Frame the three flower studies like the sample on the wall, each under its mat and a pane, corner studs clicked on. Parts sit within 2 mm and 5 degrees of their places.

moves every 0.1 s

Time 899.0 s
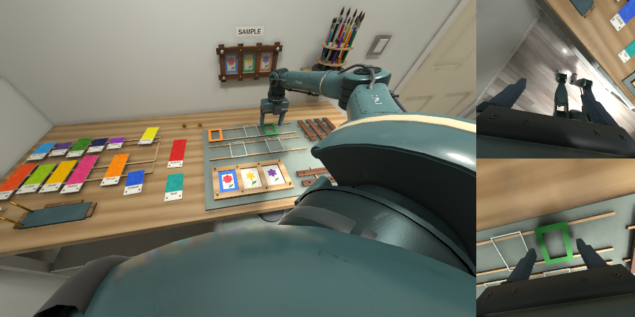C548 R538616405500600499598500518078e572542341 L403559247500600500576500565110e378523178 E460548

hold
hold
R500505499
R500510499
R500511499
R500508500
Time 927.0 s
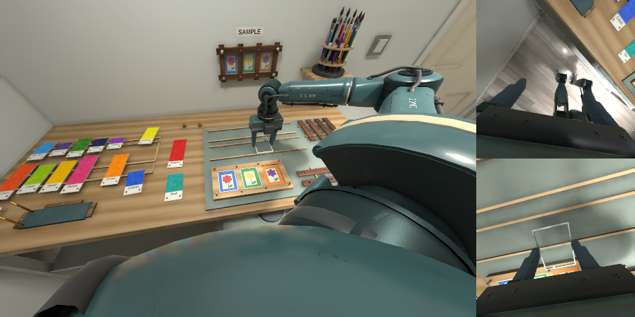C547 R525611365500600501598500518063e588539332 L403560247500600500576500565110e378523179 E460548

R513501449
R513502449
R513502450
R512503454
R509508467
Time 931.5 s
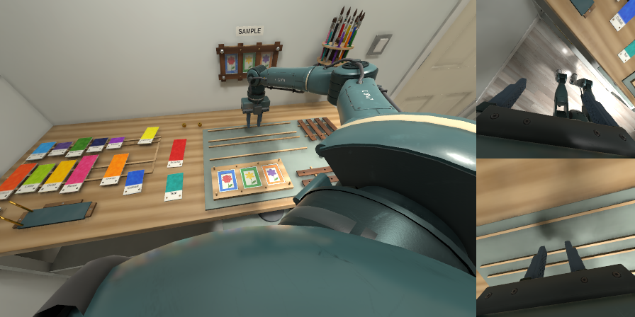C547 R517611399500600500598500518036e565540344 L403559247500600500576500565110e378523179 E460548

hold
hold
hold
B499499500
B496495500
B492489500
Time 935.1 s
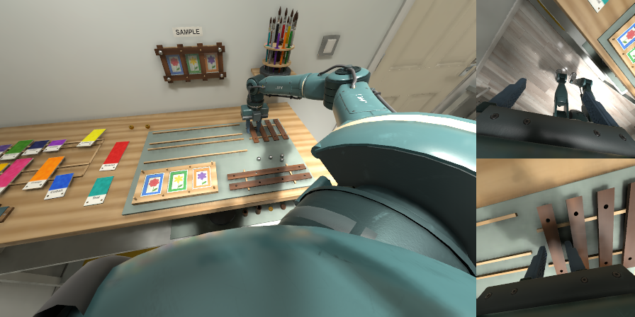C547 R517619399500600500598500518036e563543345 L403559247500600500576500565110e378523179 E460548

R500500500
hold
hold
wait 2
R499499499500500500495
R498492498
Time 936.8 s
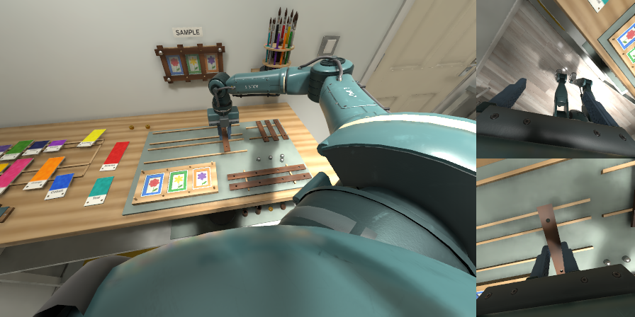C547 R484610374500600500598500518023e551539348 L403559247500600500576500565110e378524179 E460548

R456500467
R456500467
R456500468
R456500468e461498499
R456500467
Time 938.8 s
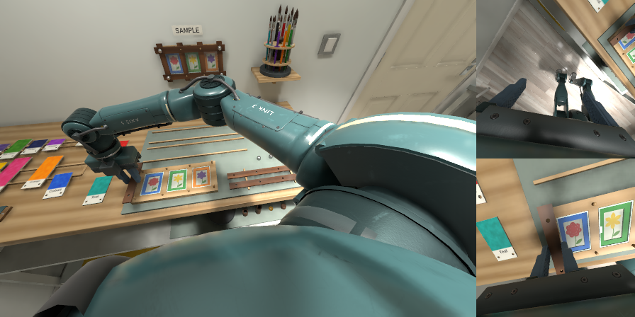C547 R415609322500600500598500518023e488542329 L403558247500600500576500565110e378523179 E460548

R501505505500500499500
R502507505
R501506502
R501506501
R500505500
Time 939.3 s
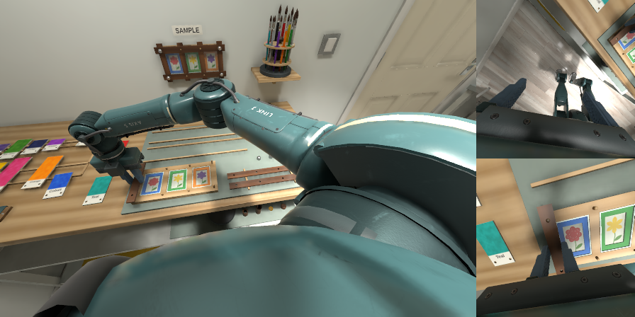C547 R415612324501600500598500518023e488543328 L403558247500600500576500565110e378523179 E460548

R500506500
R500507500
R500508500
R500507500
R500505500
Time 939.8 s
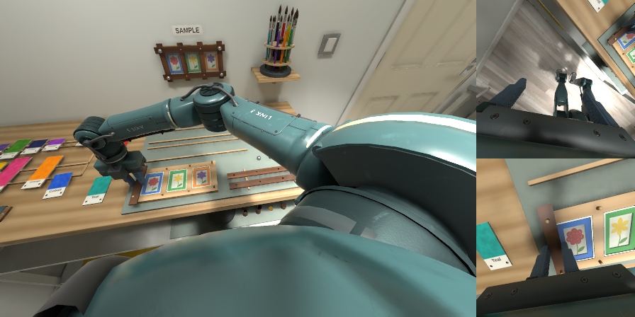C547 R415616324500600500598500518023e488545328 L403558247500600500576500565110e378523179 E460548

R500503500500500500511
hold
hold
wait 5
R499500500
hold
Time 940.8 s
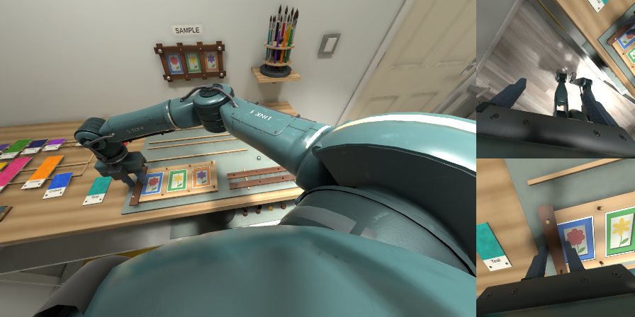C547 R415616324500600500598500518034e488546328 L403558247500600500576500565110e378523179 E460548

hold
hold
R504491503500500500503
R509484507
R522483516
R535488524
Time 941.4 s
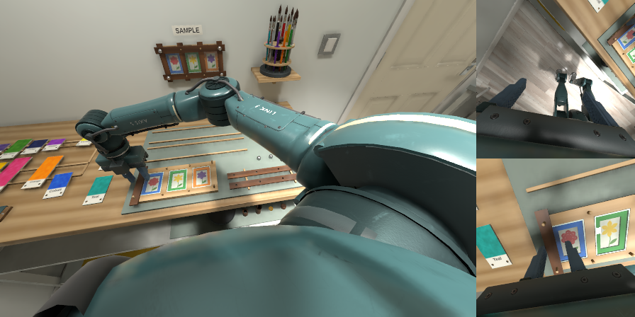C547 R419611327500600500598500518037e492543332 L403558247500600500576500565110e378523179 E460548

R544494531
R547498532
R548500533
R548500533
R549501533
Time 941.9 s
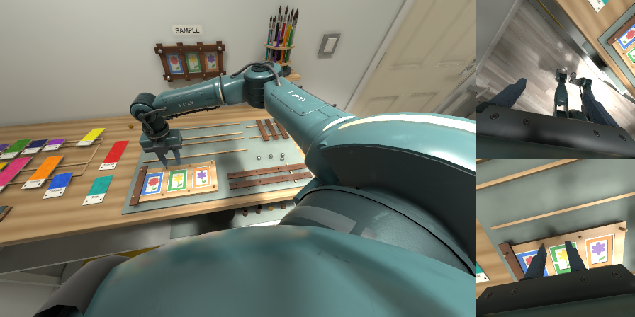C547 R444610344500600500598500517037e517540345 L403558247500600500576500565110e378523179 E460548

R548501532
R548500533
R547500533
R548500533
R548500532
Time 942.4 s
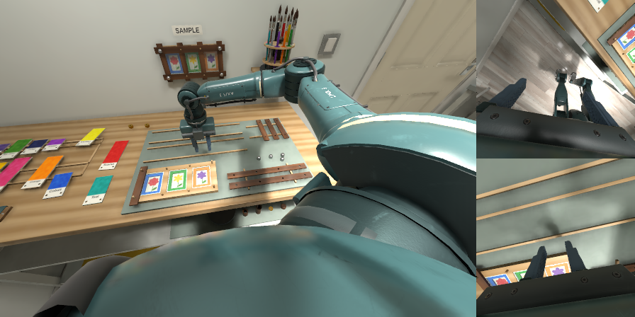C547 R468610361500600500598500518037e540540348 L403558247500600500576500565110e378523179 E460548

R548500533e537496498
R548500533e534496496
R548500532e534499494
R548500533e532498493
R548501533500500500500
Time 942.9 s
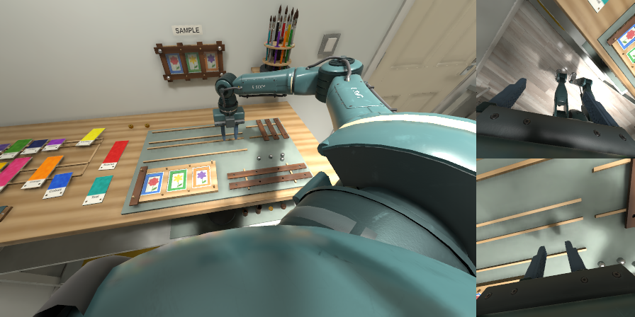C547 R494610377500600500598500518037e559539346 L403558247500600500576500565110e378523179 E460548

R548499533
R548500531
R548500532
R546500532
R543502530
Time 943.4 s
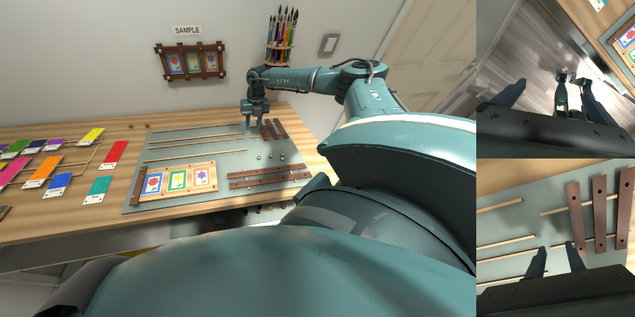C547 R518610395500600500598500518037e569539343 L403558247500600500576500565110e378523179 E460548

R532508522
R520513513
R508510506
hold
hold
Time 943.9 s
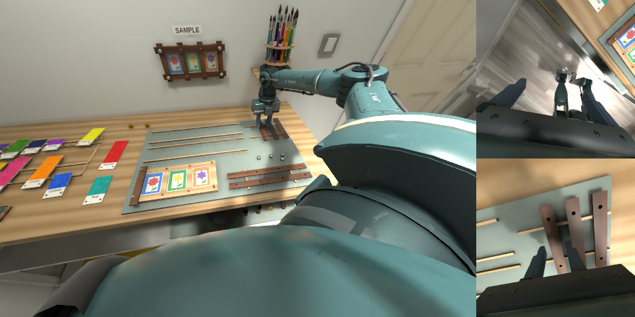C547 R528614401500600500598500518037e570541342 L403558247500600500576500565110e378523179 E460548

hold
hold
R500504500
R500508500
R500510499
R500508500
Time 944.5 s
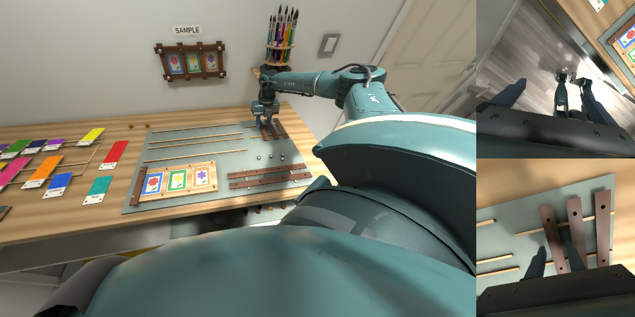C547 R528616401500600500598500518037e570542342 L403558247500600500576500565110e378523179 E460548

R500505500
R500503500
hold
hold
R500500500500500500482
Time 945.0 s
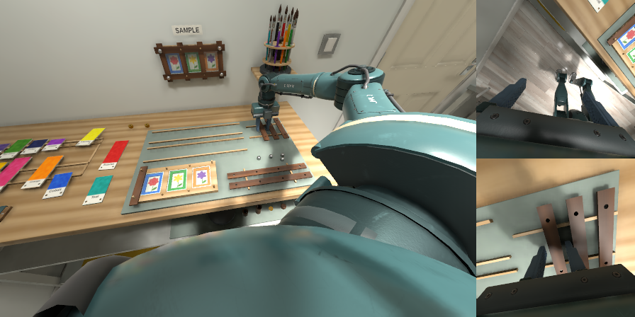C547 R528618401500600500598500518037e569542343 L403558247500600500576500565110e378523179 E460548

hold
hold
hold
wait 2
R500498500500500500495
R498491498
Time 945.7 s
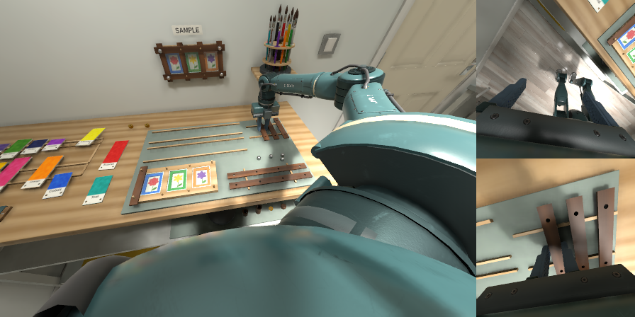C547 R528617401500600500598500518023e569542342 L403558247500600500576500565110e378523179 E460548

R494483495
R482480486
R470482477
R462489470e497492502
R458496467
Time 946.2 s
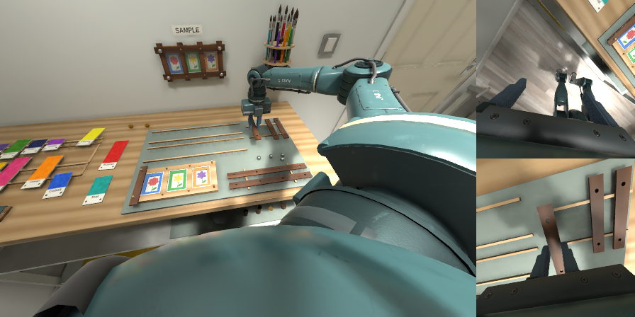C547 R515609391500600500598500518023e570539342 L403558247500600500576500565110e378523179 E460548

R457500465
R457501466
R457501466
R457500466
R456500465
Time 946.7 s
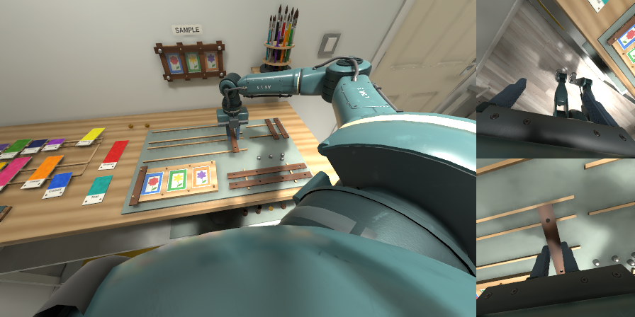C547 R492609373500600500598500518023e561539345 L403557247500600500576500565110e378523179 E460548

R457500466
R456500466e469499506
R456500466e466498505
R456500466e462497504
R457500465
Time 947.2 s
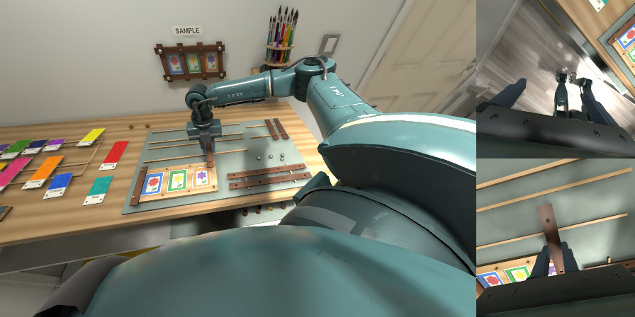C547 R470610354500600500598500518023e544538348 L403558247500600500576500565110e378523179 E460548

R456499466
R456499465
R457500465
R457500466
R457500467
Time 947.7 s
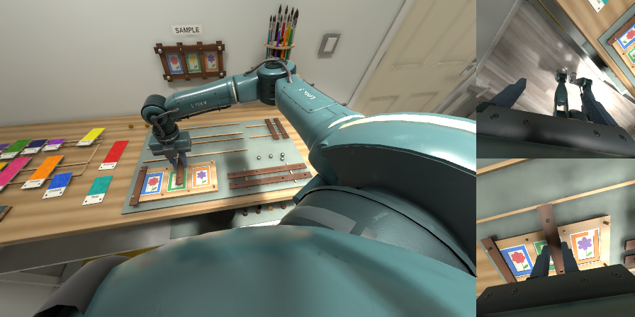C547 R447609337501600499598500518023e522540346 L403558247500600500576500565110e378523179 E460548

R461501469
R471506476
R481511485
R491509494
R497503498
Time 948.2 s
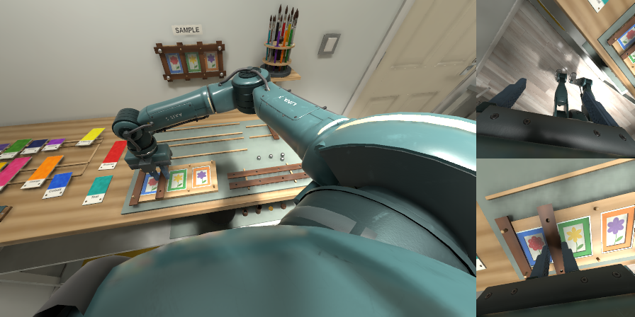C548 R436612328500600499598500518023e507542341 L403558247500600500576500565110e378523179 E460548

hold
hold
R501502500
R501504499
R501505499
R500505500
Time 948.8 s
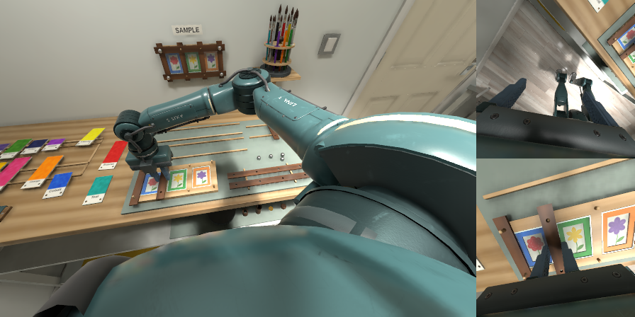C547 R436614327500600499598500518023e508543341 L403558247500600500576500565110e378523179 E460548

R500506500
R500506500
R500504500
R500502500500500500511
R500501500
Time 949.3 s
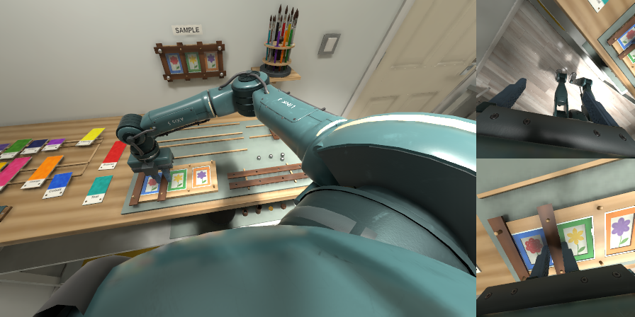C547 R436616327500600499598500518027e507544341 L403558247500600500576500565110e378523179 E460548

hold
hold
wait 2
R503492503
R508485506500500500503
R520483515
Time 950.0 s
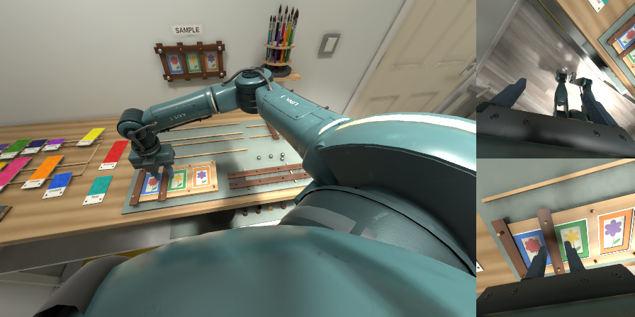C547 R438612329500600499598500518037e509543342 L403558247500600500576500565110e378523179 E460548

R532488522
R540493529
R543497532e545494511
R544500533e544495508
R544501532e544497505
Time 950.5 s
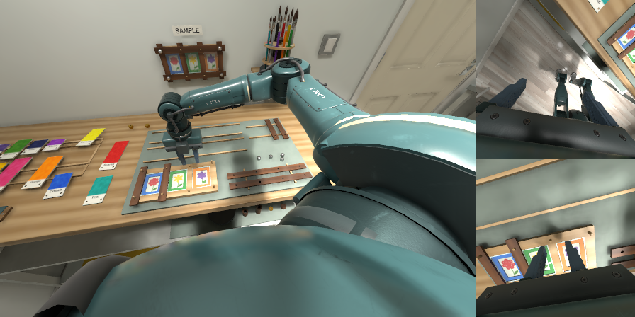C547 R459610345500600499598500518037e530540348 L403558247500600500576500565110e378523179 E460548

R545501533e544497502 Le500500500
R545501532
R545500533
R544499532
R544500533
